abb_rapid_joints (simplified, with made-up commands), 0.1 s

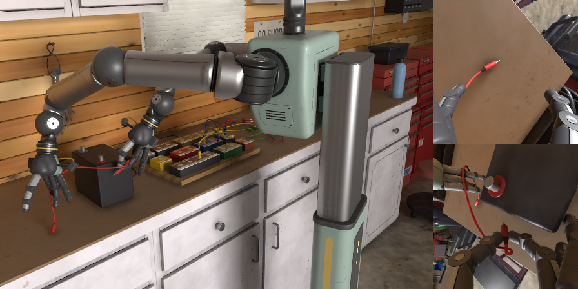R joints 89 -3 -99 90 -49 -23 -97, 516 254 143, 34 51 -79, 14 -86 -50, 5, tips 0 -13 144, 23 85 141, 0 10 147, -23 85 143. L joints 101 31 -138 56 -75 13 40, 615 493 91, -11 37 -92, -25 89 39, 120, tips 0 69 146, 23 -103 129, 0 -68 147, -23 -104 128. Torso joints 834. Base. Camera -381 1207 658, 47 -82 -33, -87 -50 -2
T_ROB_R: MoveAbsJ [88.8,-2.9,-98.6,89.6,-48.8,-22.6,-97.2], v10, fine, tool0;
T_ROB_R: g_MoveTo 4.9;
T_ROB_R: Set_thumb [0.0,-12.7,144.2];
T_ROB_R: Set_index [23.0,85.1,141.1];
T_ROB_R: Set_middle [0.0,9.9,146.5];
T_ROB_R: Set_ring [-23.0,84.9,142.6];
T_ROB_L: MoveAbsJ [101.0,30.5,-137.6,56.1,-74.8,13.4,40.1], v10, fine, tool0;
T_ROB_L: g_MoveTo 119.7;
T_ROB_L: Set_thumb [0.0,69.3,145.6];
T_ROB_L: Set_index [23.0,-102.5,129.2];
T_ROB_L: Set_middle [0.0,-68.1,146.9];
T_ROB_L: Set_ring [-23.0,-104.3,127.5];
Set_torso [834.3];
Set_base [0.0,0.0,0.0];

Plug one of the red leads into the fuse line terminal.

T_ROB_R: MoveAbsJ [88.6,-2.8,-98.7,89.5,-48.3,-22.4,-97.6], v20, fine, tool0;
T_ROB_R: g_MoveTo 0.0;
T_ROB_R: Set_thumb [0.0,10.9,131.5];
T_ROB_R: Set_index [23.0,79.0,144.3];
T_ROB_R: Set_middle [0.0,-25.2,123.6];
T_ROB_R: Set_ring [-23.0,88.5,140.0];
T_ROB_L: MoveAbsJ [103.2,33.4,-136.0,63.8,-76.0,10.4,43.9], v400, fine, tool0;
T_ROB_L: g_MoveTo 119.9;
T_ROB_L: Set_thumb [0.0,69.3,145.3];
T_ROB_L: Set_index [23.0,-103.0,129.5];
T_ROB_L: Set_middle [0.0,-68.3,146.7];
T_ROB_L: Set_ring [-23.0,-103.1,128.7];
